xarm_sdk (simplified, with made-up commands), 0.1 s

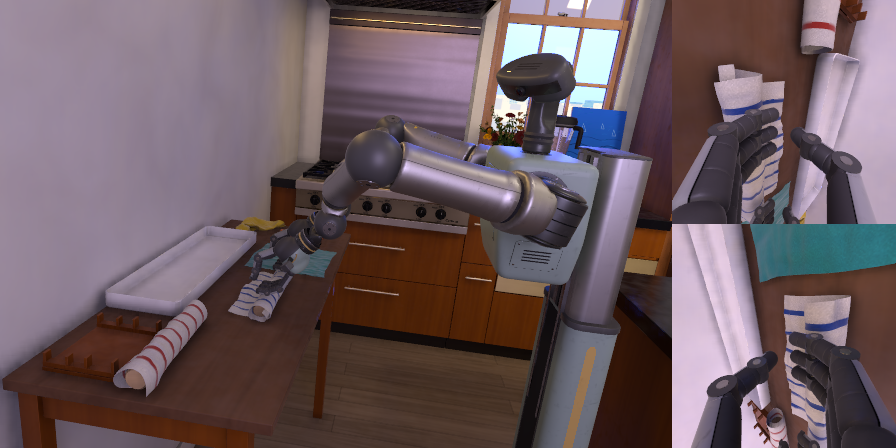R 670 -96 77, 69 0 -73, -73 -1 -69, 14, tips 0 -16 145, 23 15 147, 0 15 147, -23 15 147. L 663 77 79, 70 -1 -72, 72 0 70, 14, tips 0 17 145, 23 -15 147, 0 -15 147, -23 -15 147. Base. Camera 355 1157 545, 12 -96 -27, -99 -14 8
right.set_servo_cartesian([670.3, -96.3, 76.8, -136.6, -0.3, -89.8])
right.set_gripper_position(92)
right.move_thumb(0.0, -16.4, 145.1)
right.move_index(23.0, 14.7, 146.6)
right.move_middle(0.0, 14.9, 147.0)
right.move_ring(-23.0, 15.0, 146.8)
left.set_servo_cartesian([663.2, 77.3, 79.0, 136.0, 0.3, 89.8])
left.set_gripper_position(94)
left.move_thumb(0.0, 16.7, 144.8)
left.move_index(23.0, -14.7, 146.8)
left.move_middle(0.0, -14.9, 146.9)
left.move_ring(-23.0, -14.9, 146.7)
base.move(0.0, 0.0, 0.0)

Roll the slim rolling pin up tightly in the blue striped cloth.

right.set_servo_cartesian([664.0, -96.4, 70.6, -138.3, -0.3, -89.8])
right.move_thumb(0.0, -16.7, 144.5)
right.move_index(23.0, 14.5, 146.7)
right.move_middle(0.0, 15.6, 147.1)
left.set_servo_cartesian([655.9, 77.0, 72.9, 137.6, 0.2, 89.8])
left.set_gripper_position(93)
left.move_thumb(0.0, 17.1, 144.6)
left.move_index(23.0, -14.6, 146.8)
left.move_middle(0.0, -15.5, 147.0)
left.move_ring(-23.0, -15.1, 146.8)
base.move(-0.2, 0.0, 0.0)
